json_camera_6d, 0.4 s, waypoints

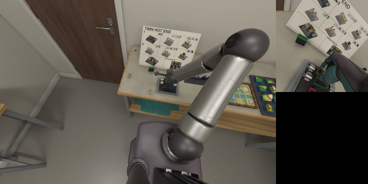R 226 -102 902, 2 42 91, 25 -88 40, 4, tips 14 33 125, 16 60 127, 7 44 74, -9 41 66, -21 40 60. Base. Camera 791, 0 -47 -88
{"arm": {"position": [0.226, -0.102, 0.902], "rotation": [-0.969, -0.216, 0.122, 0.248, -0.881, 0.404], "gripper": 0.004, "thumb": [0.014, 0.033, 0.125], "index": [0.016, 0.060, 0.127], "middle": [0.007, 0.044, 0.074], "ring": [-0.009, 0.041, 0.066], "little": [-0.021, 0.040, 0.060]}, "base": [0.000, 0.000, 0.000]}

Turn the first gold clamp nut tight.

{"arm": {"position": [0.226, -0.102, 0.902], "rotation": [-0.969, -0.217, 0.122, 0.248, -0.881, 0.404], "gripper": 0.011, "thumb": [0.011, 0.028, 0.125], "index": [0.019, 0.064, 0.127], "middle": [0.007, 0.044, 0.073], "ring": [-0.009, 0.041, 0.066], "little": [-0.020, 0.040, 0.060]}, "base": [0.000, 0.000, 0.000]}
